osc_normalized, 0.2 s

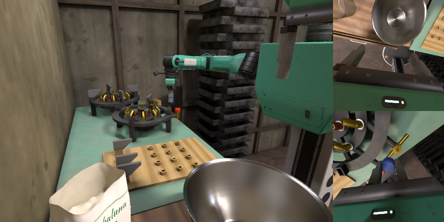R 391 -500 137, 0 1 -100, -55 -84 -1, 30. L 507 277 378, 0 0 -100, 0 -100 0, 110. Base. Camera 828 445 420, -38 -87 -32, -92 40 0

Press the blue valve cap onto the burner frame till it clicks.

[-0.012, -0.134, -0.074, 0.000, 0.000, 0.000, 0.62, 0.000, -0.002, 0.000, 0.000, 0.000, 0.000, -1.00, 0.000, 0.000, 0.000]
